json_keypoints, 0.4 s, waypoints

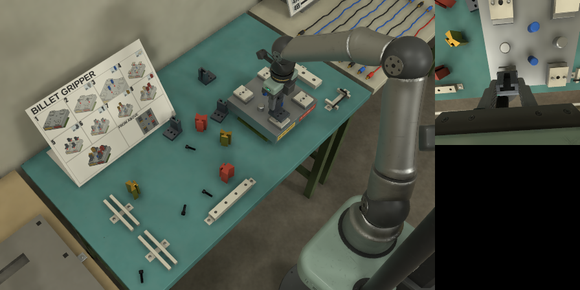R 488 -111 173, 0 0 -100, 0 -100 0, 36. Base. Camera -17 663 1251, 40 -40 -82, -71 -71 0
{"arm": {"points": [487.9, -110.9, 292.7, 488.0, -83.3, 172.7, 488.1, -139.2, 172.8]}, "base": [0.0, 0.0, 0.000]}

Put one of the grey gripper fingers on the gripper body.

{"arm": {"points": [487.1, -109.8, 288.1, 487.3, -100.1, 168.1, 487.3, -120.1, 168.2]}, "base": [0.1, -0.1, 0.000]}
